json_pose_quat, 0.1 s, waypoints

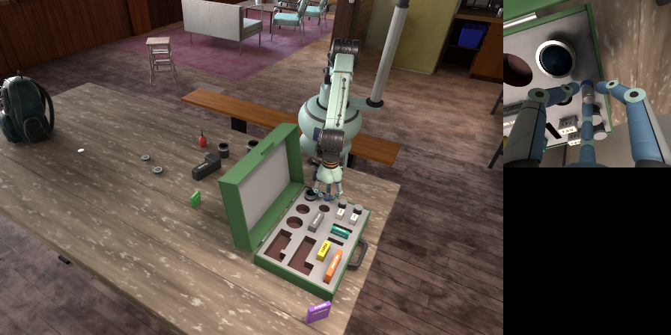R 564 16 78, -6 8 -99, -45 89 10, 28, tips 0 -22 146, 20 12 146, -18 11 147. Base. Camera 1558 -65 921, -78 -17 -60, -23 97 1
{"arm": {"position": [0.564, 0.016, 0.078], "rotation": [0.019, 0.233, -0.971, -0.047], "gripper": 0.028, "thumb": [0.000, -0.022, 0.146], "index": [0.020, 0.012, 0.146], "middle": [-0.018, 0.011, 0.147]}, "base": [0.000, 0.000, 0.000]}

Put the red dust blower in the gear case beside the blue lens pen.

{"arm": {"position": [0.565, 0.015, 0.093], "index": [0.019, 0.011, 0.146], "middle": [-0.019, 0.011, 0.147]}}
